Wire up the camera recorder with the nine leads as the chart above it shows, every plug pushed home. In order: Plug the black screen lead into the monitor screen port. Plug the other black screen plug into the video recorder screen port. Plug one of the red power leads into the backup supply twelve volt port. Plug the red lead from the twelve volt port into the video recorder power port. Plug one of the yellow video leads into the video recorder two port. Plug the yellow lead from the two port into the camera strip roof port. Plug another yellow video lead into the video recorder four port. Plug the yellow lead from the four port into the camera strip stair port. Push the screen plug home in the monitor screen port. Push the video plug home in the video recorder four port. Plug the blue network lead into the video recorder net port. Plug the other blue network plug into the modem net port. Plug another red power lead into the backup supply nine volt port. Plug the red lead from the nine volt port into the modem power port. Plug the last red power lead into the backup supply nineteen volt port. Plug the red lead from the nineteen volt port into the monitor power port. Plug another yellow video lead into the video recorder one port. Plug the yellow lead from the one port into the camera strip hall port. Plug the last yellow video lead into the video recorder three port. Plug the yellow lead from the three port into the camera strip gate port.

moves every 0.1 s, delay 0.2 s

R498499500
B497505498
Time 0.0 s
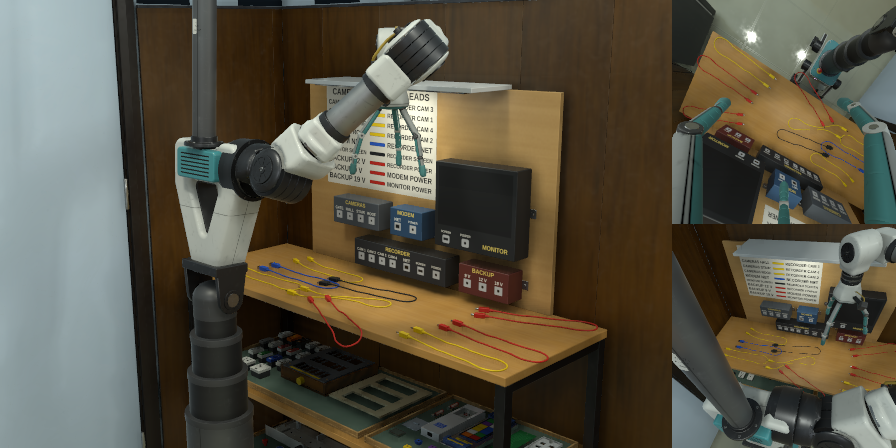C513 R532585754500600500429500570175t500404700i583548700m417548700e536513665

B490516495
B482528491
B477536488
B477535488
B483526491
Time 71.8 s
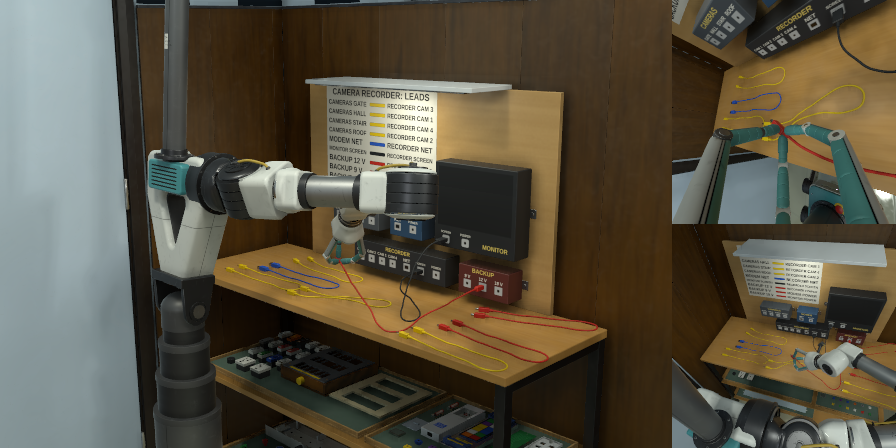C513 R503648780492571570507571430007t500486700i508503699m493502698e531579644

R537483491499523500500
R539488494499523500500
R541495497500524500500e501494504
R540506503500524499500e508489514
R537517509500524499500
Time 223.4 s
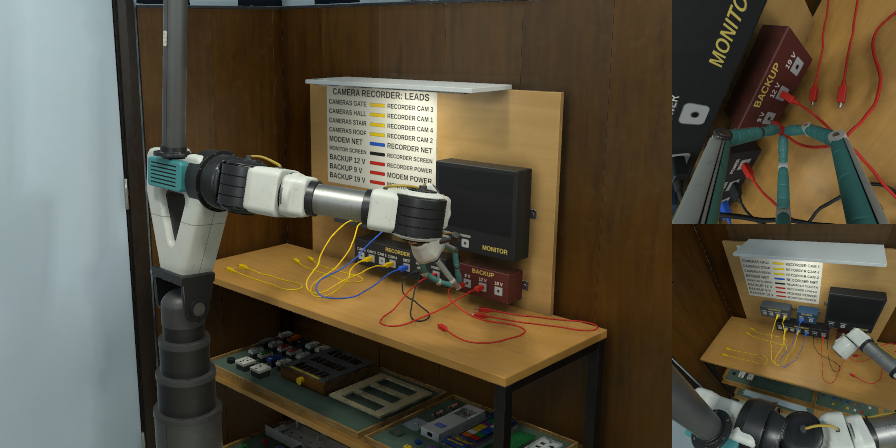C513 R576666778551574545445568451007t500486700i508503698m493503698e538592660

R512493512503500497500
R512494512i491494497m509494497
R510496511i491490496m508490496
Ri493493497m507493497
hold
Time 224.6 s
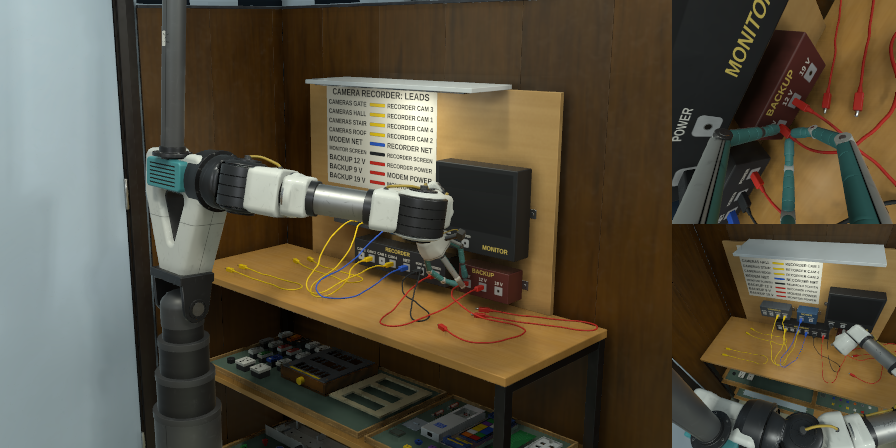C513 R580664782552572546446569452018t500486700i509514699m493514699e539593662

R492503495i501492500m498492500e497499491
R488500491m499496500e496500489
R485493487m500499500e495495485
R481486483500498500500i499502500m501502500
R475481477500492500500
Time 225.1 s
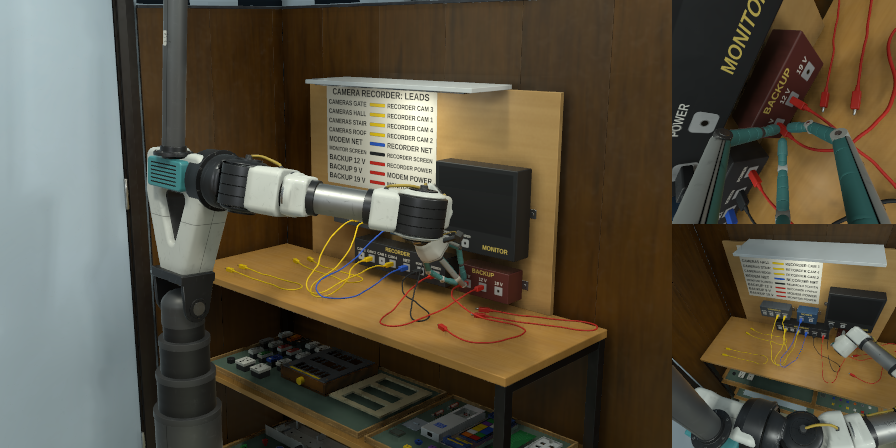C513 R578665780553571547447571453014t500486699i513503700m487505700e538592659

R470479470500486500500i499503500
R466482466500481500500
R466485464500478500500
R469490464500477500500
R475492463500476500500
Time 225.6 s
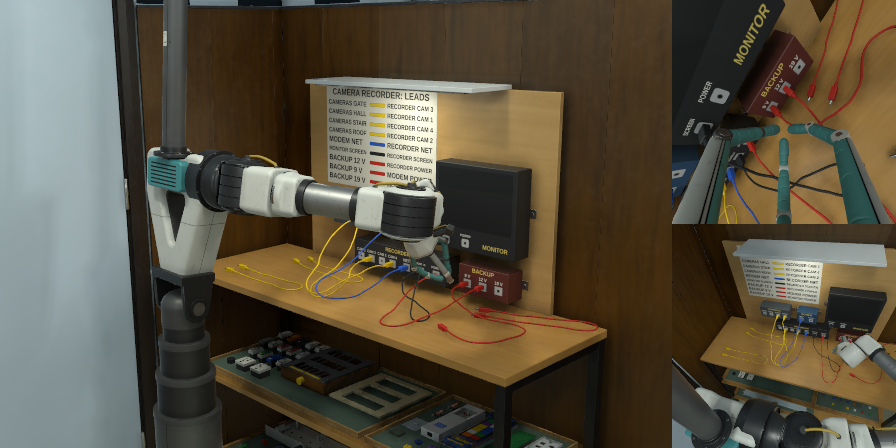C513 R564657767542571556458570443014t500486699i512507700m488507700e528587640

R484495462500476500500
R493497461501477500500
R502499461501478500500
R507500462501478500500
R510501462501477500500
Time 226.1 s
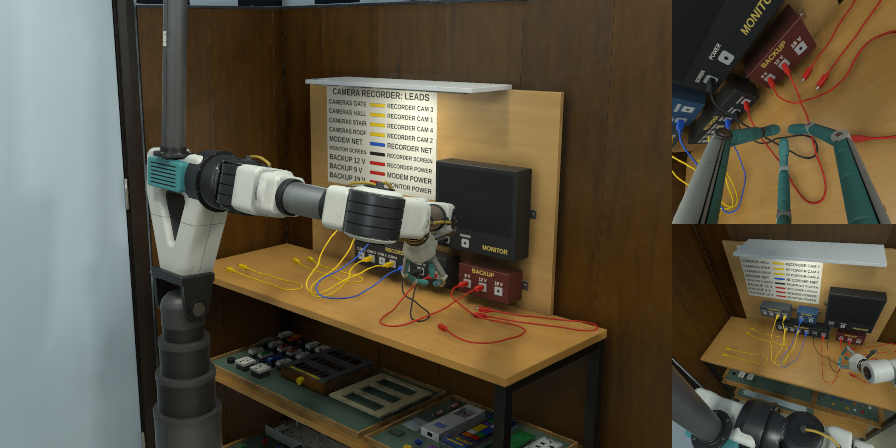C513 R557656751520571567480570431014t500486699i512507700m488507700e512583621

R512502462501477500500
R515502461501476500500
R516502460501476500500
R518503458501476499500
R519505456501476499500
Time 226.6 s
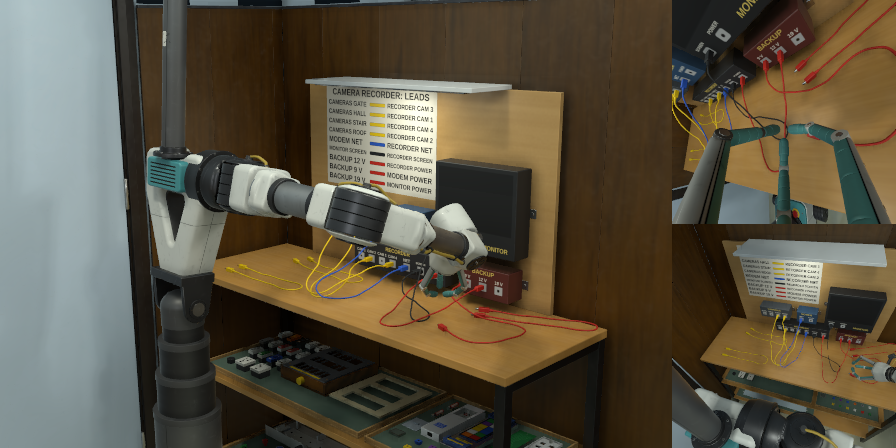C513 R561657733495571570504570429014t500486699i512507700m488507700e507583618

R516512462500479499500
R511519473500482500500
R504524489499488500500
R499525502
R496519508
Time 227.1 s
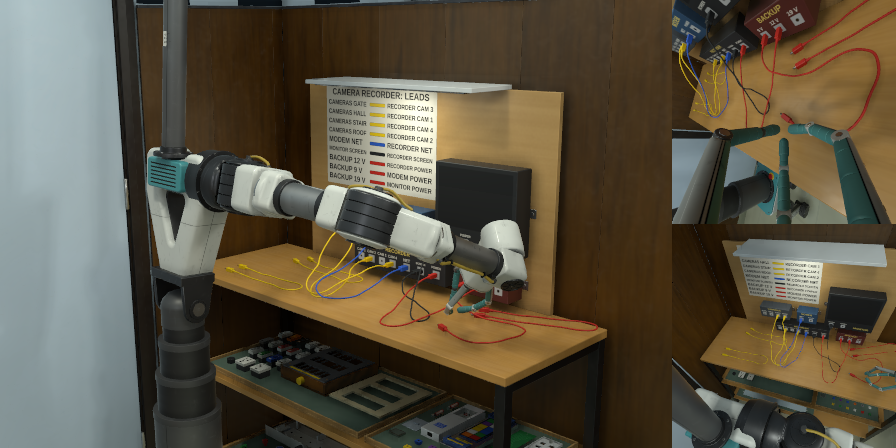C513 R567663719476570567524571434014t500486699i512507700m488507700e512585621

R496513507
R496507504
hold
R498500502
hold
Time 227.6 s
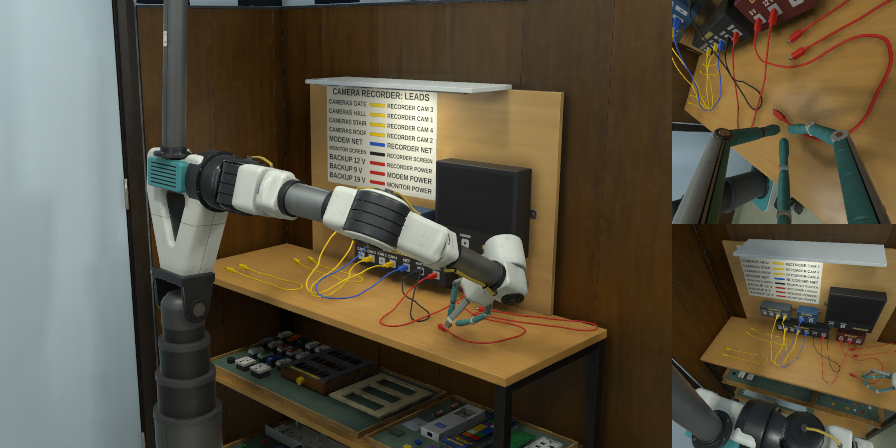C513 R566670721474571565526570434014t500486699i512507700m488507700e515586625

hold
hold
R496502509
R494507518501501500500
R492513525
R492516524
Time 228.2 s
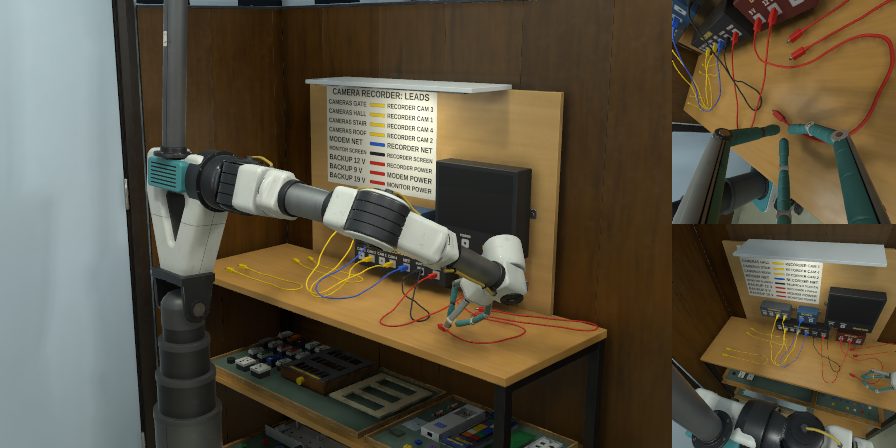C513 R566671722474571565526570434014t500486699i512507700m488507700e516587626

R493515518
R495513512
R497508506
hold
R498501500
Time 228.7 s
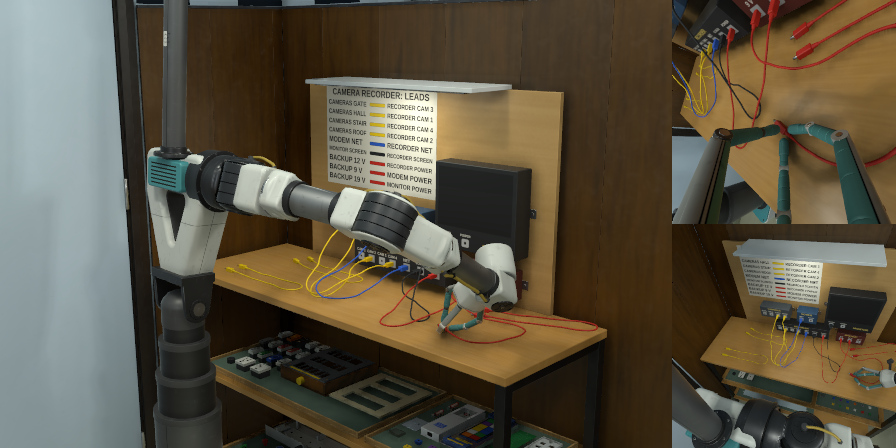C513 R563678731474570566526571435014t500486699i511506700m488506700e520589629

hold
Rm500503500
Ri489495497m512495497
Ri487495495m513495496
Ri490496496m510497497
Ri490499497m508500498
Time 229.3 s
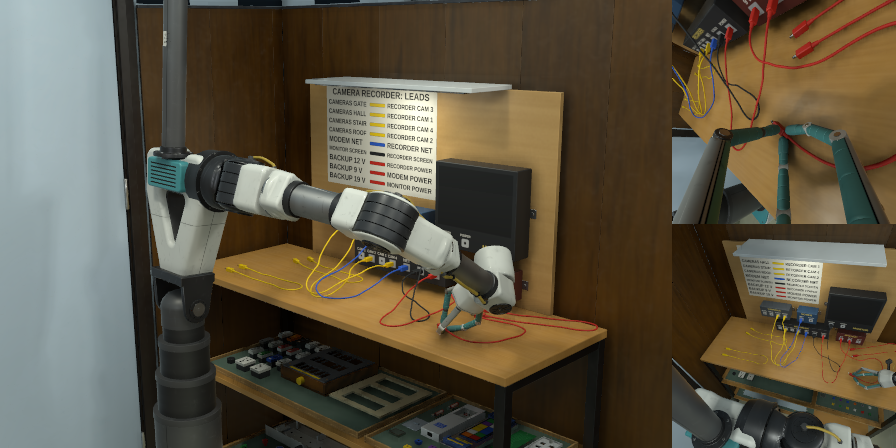C513 R563679731474570566526571434007t500486700i508502698m492502698e520589630

Ri491500498
hold
hold
hold
hold
